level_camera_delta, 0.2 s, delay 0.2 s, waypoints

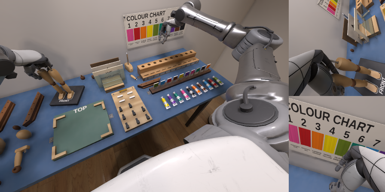R 118 342 754, -33 94 -10, -33 -1 95, 19, tips 14 26 134, 16 76 136, 6 47 80, -11 44 71. L -469 332 388, -35 92 16, -41 0 -91, 17, tips 15 -27 134, 16 -72 135, 7 -49 67, -12 -47 60. Base. Head -27 52. Camera 507, 0 79 61, 100 0 0

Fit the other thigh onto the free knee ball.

R494501497500500500498t500502500i500497500m501500499r500500500 L499501500500500499485t499493499i501507499m500500501r500500500 B500500500
